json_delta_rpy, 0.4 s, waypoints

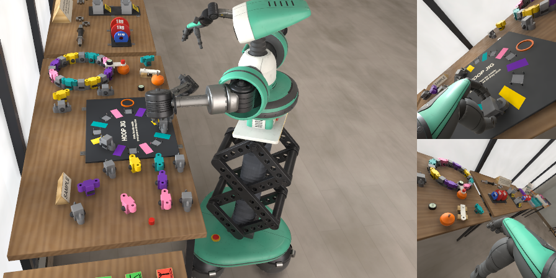R 445 -396 226, 0 1 -100, 93 -36 -1, 96, tips 15 -12 123, 21 106 124, 4 106 125, -13 107 122, -28 104 102. L 406 67 56, 3 -1 -100, -87 -49 -2, 44, tips 14 -17 124, 24 -76 126, 7 -76 126, -10 -42 59, -21 -39 54. Base. Camera -190 1517 1187, 20 -76 -62, -95 -31 8

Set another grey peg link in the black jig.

{"right": {"position": {"x": -0.1, "y": 0.1, "z": 0.1}}, "left": {"position": {"x": 1.0, "y": 11.2, "z": 24.8}, "rotation": {"roll": 0.0, "pitch": 0.0, "yaw": 0.2}, "grip": 0.48, "thumb": {"thumb_x": 0.5, "thumb_y": 2.0, "thumb_z": 0.0}, "index": {"index_x": 0.0, "index_y": -2.3, "index_z": 0.0}, "middle": {"middle_x": 0.0, "middle_y": -2.4, "middle_z": 0.0}, "ring": {"ring_x": 0.1, "ring_y": 1.0, "ring_z": 5.3}, "little": {"little_x": 0.1, "little_y": 0.3, "little_z": 4.4}}, "base": {"forward": 0.0, "left": -0.1, "turn_left": 0.0}}
